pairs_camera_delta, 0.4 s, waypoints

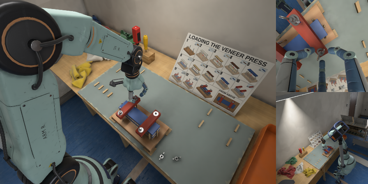R -12 18 729, 7 61 79, 31 -76 56, 41, tips 0 -31 147, 24 14 147, -24 14 147. Base. Camera 741, -7 -61 -79

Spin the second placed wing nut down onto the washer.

position x=-5 y=-9 z=+3 grip=+2 thumb thumb_x=+0 thumb_y=+1 thumb_z=+0 index index_x=+3 index_y=+2 index_z=+0 middle middle_x=-2 middle_y=+1 middle_z=+0 | base forward=+0 left=+0 turn_left=+0.0
